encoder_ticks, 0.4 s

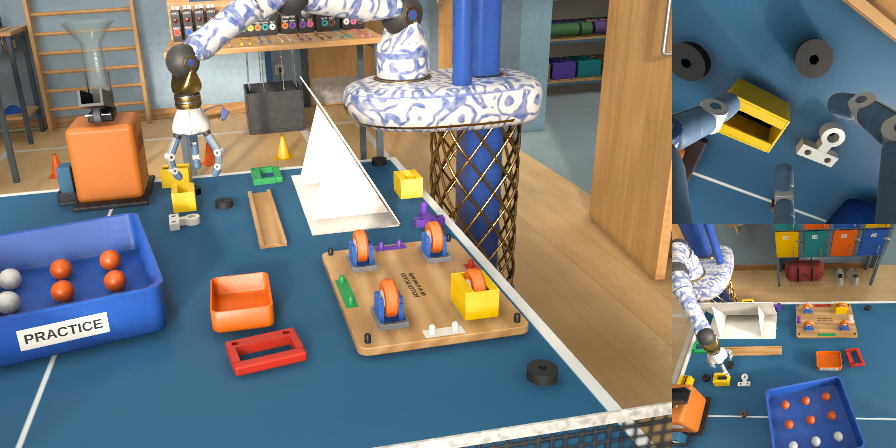R joints -20 72 16 47 -17 63 -59, 627 279 97, 0 0 -100, -4 100 0, 79, tips 0 -48 147, 41 24 147, -41 24 146. Torso joints 591. Base. Camera 522 1865 566, -13 -92 -37, -99 16 -5
1821,2862,2233,2588,1850,2765,1379,79,0,-48,147,41,24,147,-41,24,146,591,0,0,2048

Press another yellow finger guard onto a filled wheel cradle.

1820,2861,2233,2590,1850,2764,1380,79,0,-48,147,40,24,147,-41,24,146,591,42,-43,2048
